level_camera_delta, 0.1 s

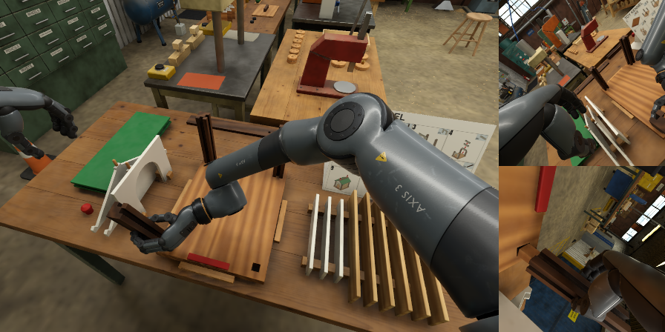R -253 549 276, -95 16 25, -23 16 -96, 27, tips 16 25 123, 26 69 124, 6 69 124, -15 69 121. L -384 320 348, 0 100 0, -42 0 -91, 48, tips 17 -14 123, 26 -79 125, 6 -79 124, -15 -79 121. Base. Head 0 49. Camera 701, 0 75 66, 100 0 0

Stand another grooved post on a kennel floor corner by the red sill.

R517504509493500514485t505538484i498474490m500486495r500493498 L501500500500500500499t500500500i500499499m500499499r500500500 B500500500
